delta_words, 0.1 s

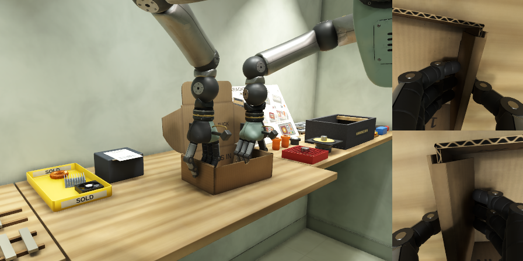R 189 293 942, 1 100 2, -80 2 -59, 30, tips 0 -21 145, 23 28 146, 0 27 147, -23 28 146. L 13 270 807, -5 100 -3, -75 -6 -66, 9, tips 0 19 145, 23 -6 144, 0 -8 145, -23 -10 146. Base. Camera 321, 0 19 98, 100 0 0

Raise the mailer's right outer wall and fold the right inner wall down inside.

R right 1 down 1 tipaway 0 close 5t500504500i500499501m500499500r500500500 L right 0 tipaway 0 open 26t500510500i500483502m500484501r500485500 B500500500
